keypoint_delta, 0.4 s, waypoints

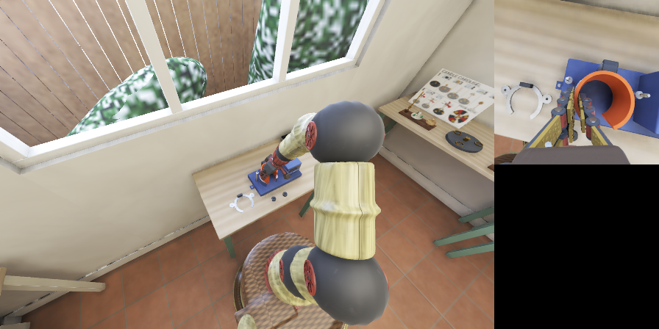R 94 792 522, -23 95 22, 73 2 68, 6. Camera 920, 0 80 60, 100 0 0

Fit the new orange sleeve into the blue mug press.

R500510500505499504496499496
